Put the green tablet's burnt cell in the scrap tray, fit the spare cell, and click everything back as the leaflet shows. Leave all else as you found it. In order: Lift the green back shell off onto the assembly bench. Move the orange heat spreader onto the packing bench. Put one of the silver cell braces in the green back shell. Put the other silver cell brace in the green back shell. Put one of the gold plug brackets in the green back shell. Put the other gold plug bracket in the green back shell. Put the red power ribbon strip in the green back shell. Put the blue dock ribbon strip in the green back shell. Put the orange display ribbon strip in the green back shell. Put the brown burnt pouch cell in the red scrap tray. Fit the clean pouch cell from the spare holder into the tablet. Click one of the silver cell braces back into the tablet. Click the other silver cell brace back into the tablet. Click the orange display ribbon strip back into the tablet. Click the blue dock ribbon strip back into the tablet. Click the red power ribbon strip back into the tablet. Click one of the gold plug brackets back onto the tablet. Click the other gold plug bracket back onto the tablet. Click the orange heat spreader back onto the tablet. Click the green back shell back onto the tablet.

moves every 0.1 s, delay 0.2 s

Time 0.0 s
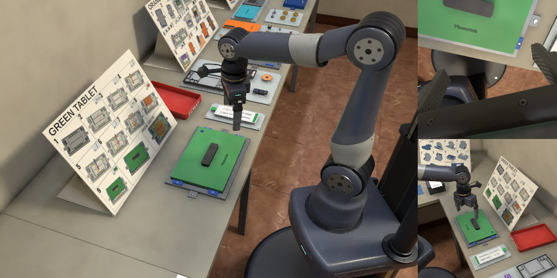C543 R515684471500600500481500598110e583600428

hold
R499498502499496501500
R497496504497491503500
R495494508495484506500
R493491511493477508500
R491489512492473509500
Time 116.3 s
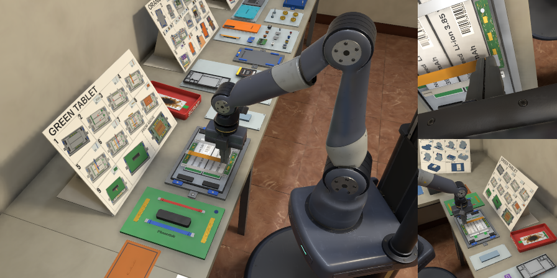C543 R510716454500600500594500467000e569602432

hold
R500501500500500500510
hold
hold
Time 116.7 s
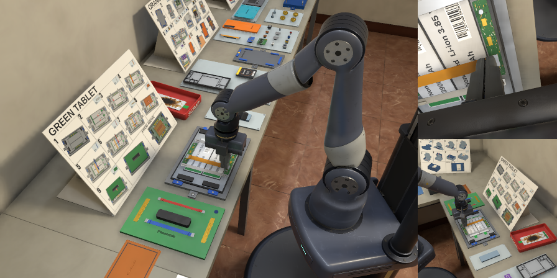C543 R510719453500600500594500467000e567603432

hold
R500499500
R500495500
R498491501
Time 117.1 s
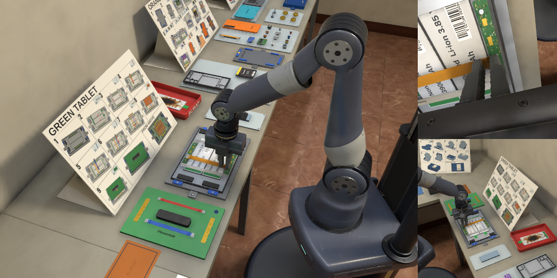C543 R510719453500600500594500467010e567603432

R488493505
R476498509
R471502511
R473503511
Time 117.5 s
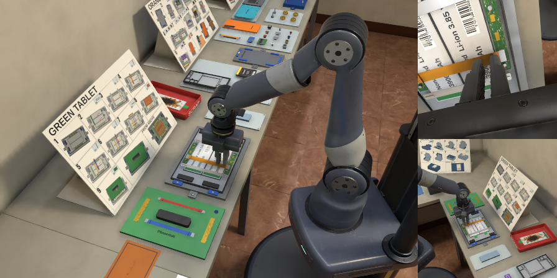C543 R504717455500600500594500467010e564604433

R484504507
R495505502
R500506500
R500507500
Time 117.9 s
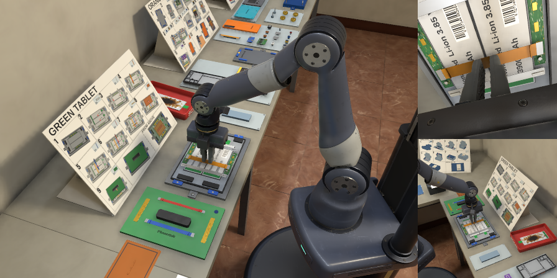C543 R497719458500600500594500467010e557606436

R500507500
R500509500
R500509500
hold
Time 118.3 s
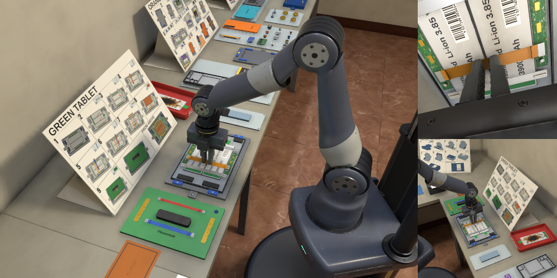C543 R497720458500600500594500467010e557606436

R500507500
R500504500
R500502500
R500501500
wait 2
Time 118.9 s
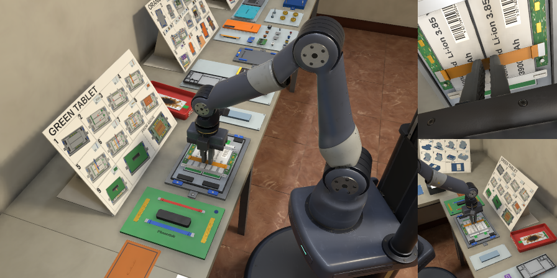C543 R497720458500600500594500467010e557607436

R500494500
R500487499500500500503
R499483492500500500503
R497484482
R494486468
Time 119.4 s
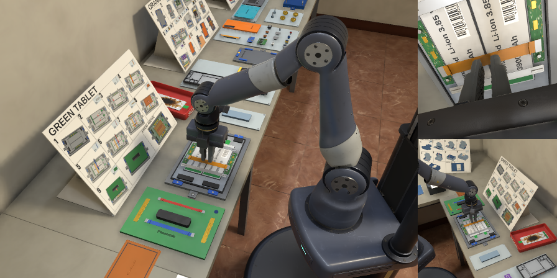C543 R496715457500600500594500467013e560605434

R492489457
R491493452
R490497450
R490500450
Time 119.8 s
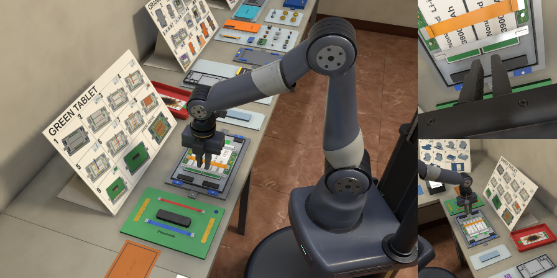C543 R494710442500600500594500467013e562604430

R490500449
R490500448
R490501449
R491502452
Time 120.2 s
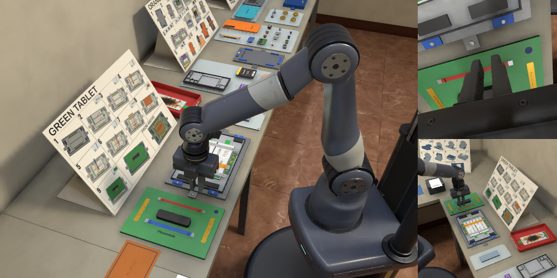C543 R490710420500600501594500467013e560605424

R492504456
R493506465
R495506476
R498504488
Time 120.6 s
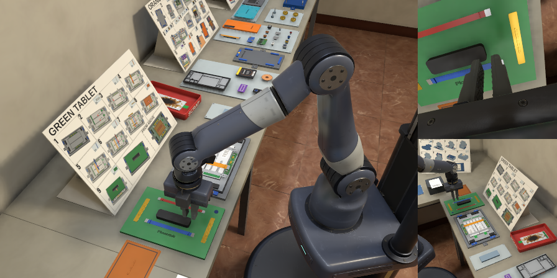C543 R486711399500600501594500467013e555607416

R499501497
hold
hold
R501510500
R501519500500501500500
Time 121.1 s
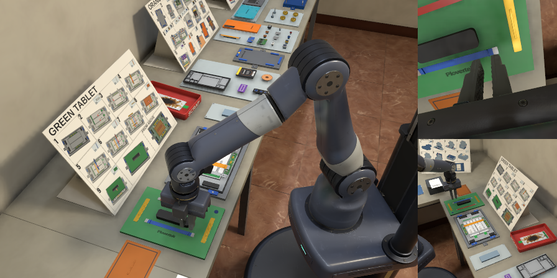C543 R485713395500600500594500467013e553608414

R501519500
R501514500
R501508500
R500503501
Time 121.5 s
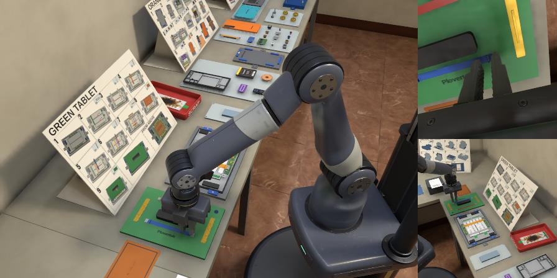C543 R485720394500600500594500466013e549610413

hold
hold
R501499500500500500487
hold
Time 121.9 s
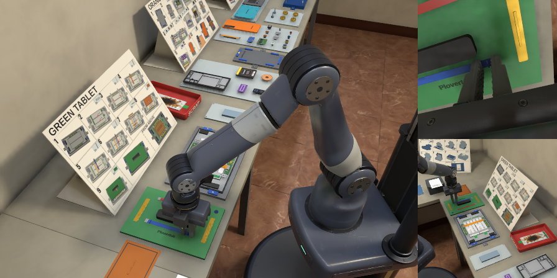C543 R485721395500600500594500466013e548610413

hold
hold
hold
R500496501
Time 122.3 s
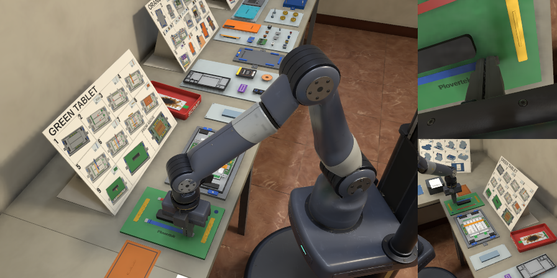C543 R485721394500600500594500466000e548610413

R500491501
R500487500
R501486500
R501491501
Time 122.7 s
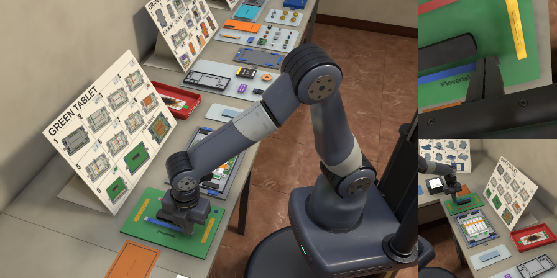C543 R485719395500600500594500466000e549610413

hold
R500500500
hold
hold
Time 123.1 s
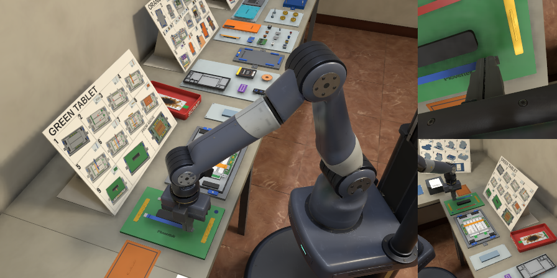C543 R485716394500600500594500466000e551609413

hold
R504493508
R508487517
R513485529
R516488538
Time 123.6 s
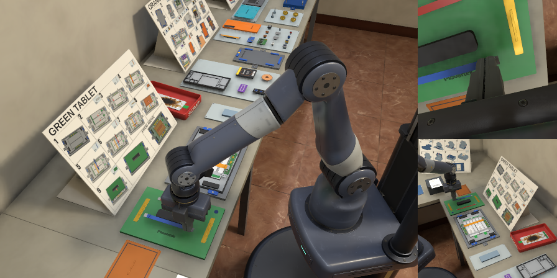C543 R485715395500600500594500466000e552608414

R519493544
R520498545
R520500545
R519500544
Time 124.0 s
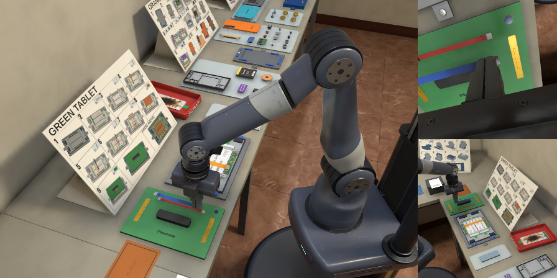C543 R493710413500600500594500466000e563604422

R520499545500499500500
R520499545
R520500546
R519501545
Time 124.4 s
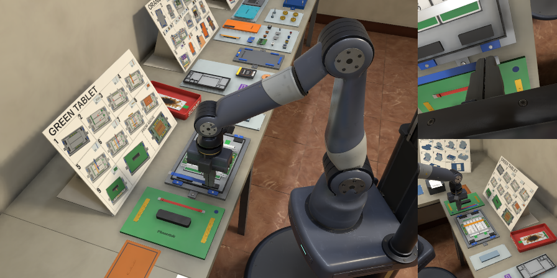C543 R501710433500600499594500467000e570602427

R518503542
R516505539
R512507530
R509508521
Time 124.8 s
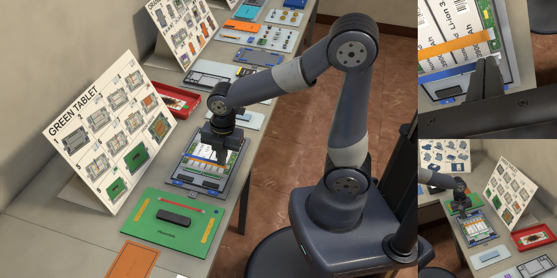C543 R509711452500600499594500467000e572602431

R505506510
hold
hold
hold
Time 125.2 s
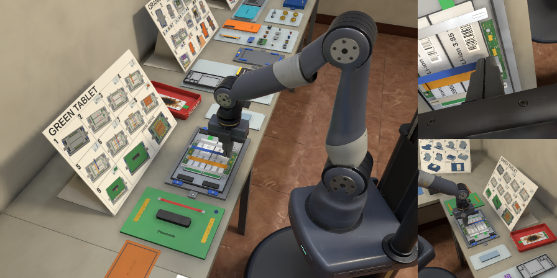C543 R512714460500600499594500467000e571602432

hold
hold
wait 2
R500507499
R500514500
